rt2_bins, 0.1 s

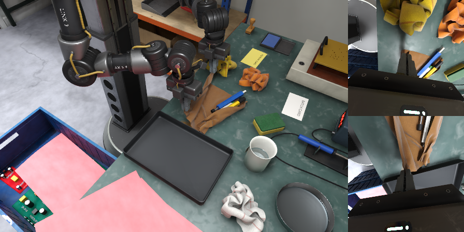R 360 -155 81, 11 0 -99, 99 0 11, 2. L 344 74 78, 11 0 -99, 99 -1 11, 2. Base. Camera 637 -634 741, -35 51 -79, 83 56 0

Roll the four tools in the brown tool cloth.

0 122 128 123 128 125 128 248 123 128 124 128 126 128 248 128 128 128
